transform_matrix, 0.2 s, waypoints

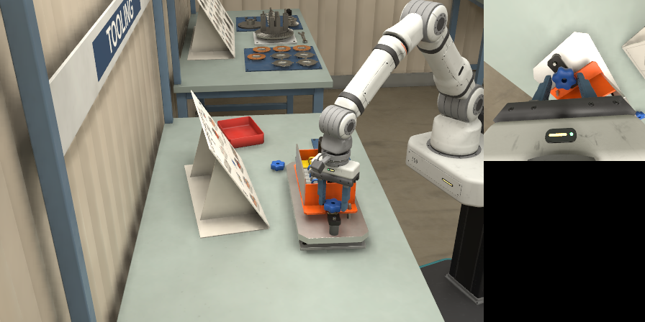R 624 205 121, 0 0 -100, 57 -82 0, 51. Camera 1286 1265 905, -32 -82 -47, -92 38 -3
matrix: 0.818 0.575 0.001 0.624 0.575 -0.818 0.000 0.205 0.000 0.001 -1.000 0.121; gripper: 0.051

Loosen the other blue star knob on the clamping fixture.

matrix: 0.816 0.578 0.001 0.624 0.578 -0.816 0.000 0.205 0.000 0.001 -1.000 0.121; gripper: 0.011
